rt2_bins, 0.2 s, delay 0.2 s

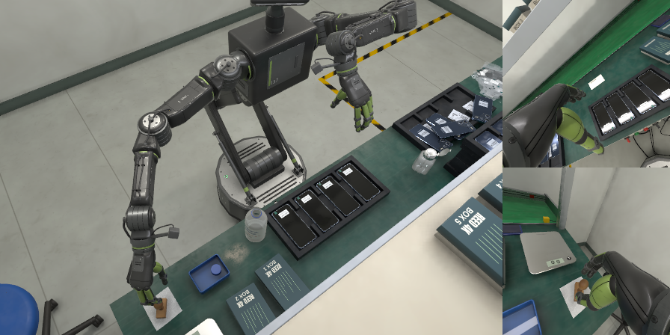R 491 -748 117, 32 11 -94, 63 -77 12, 37, tips 15 22 124, 24 73 125, 6 74 125, -10 41 66, -21 40 59. L 425 -25 332, 0 0 -100, -100 0 0, 96, tips 15 12 123, 21 -106 124, 4 -106 125, -13 -107 122, -28 -104 102. Camera 856 -711 1129, -46 34 -82, 58 81 2

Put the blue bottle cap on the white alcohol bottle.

0 131 164 120 125 139 140 159 129 128 128 128 128 128 128 128 128 128 128 128 128 128 128 128 128 128 128 128 128 0 128 128 128 128 128 128 128 128 128 128 128 128 128 128 128
